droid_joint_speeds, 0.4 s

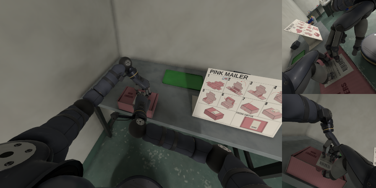R joints 47 0 -84 102 -23 -84 90, 490 173 116, 54 30 -79, 83 0 56, 50, tips 15 14 125, 24 79 125, 6 79 125, -10 40 66, -21 39 60. L joints 49 27 -31 74 79 -96 -61, 568 174 93, -5 0 -100, 0 100 0, 26, tips 15 -28 123, 23 -68 125, 6 -68 124, -10 -40 65, -21 -39 59. Torso joints 658. Base. Head 19 46. Camera 124 26 591, 66 23 -72, 33 -94 0

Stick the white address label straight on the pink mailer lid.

[0.22, -0.34, -0.05, -0.41, 0.45, -0.47, -0.21, 0.41, 0.000, -0.009, 0.000, 0.000, 0.010, 0.000, 0.000, 0.008, 0.000, 0.000, 0.000, 0.000, 0.000, 0.000, 0.000, 0.01, -0.01, 0.00, -0.02, 0.00, 0.00, -0.01, 0.69, 0.000, 0.000, 0.000, 0.000, 0.000, 0.000, 0.000, 0.000, 0.000, 0.000, 0.000, 0.000, 0.000, 0.000, 0.000, 0.001, 0.000, 0.000, 0.000, 0.00, 0.00]
